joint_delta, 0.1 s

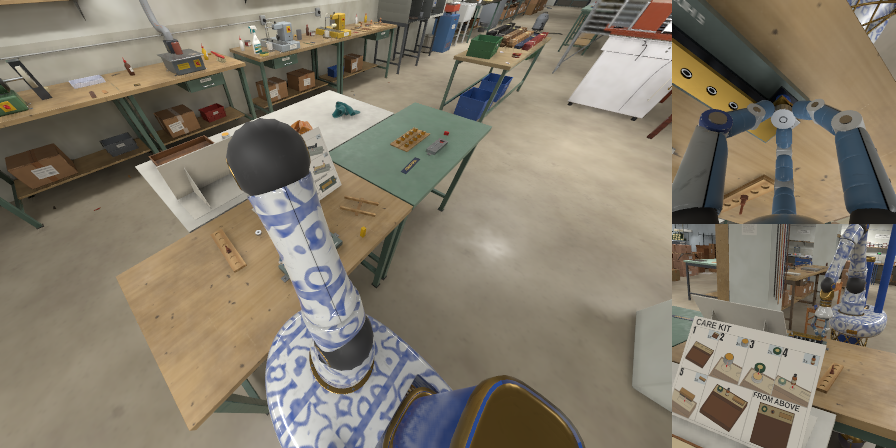R joints 6 21 -15 136 13 24 -135, 357 -104 70, 0 0 -100, -23 97 0, 22, tips 0 -20 147, 16 9 147, -16 10 147. Torso joints 590. Base. Camera -7 94 761, 44 -48 -76, -74 -68 0

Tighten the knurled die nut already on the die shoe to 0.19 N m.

R447505441499548508620484t500508497i493496496m507496496 T499 B500500500
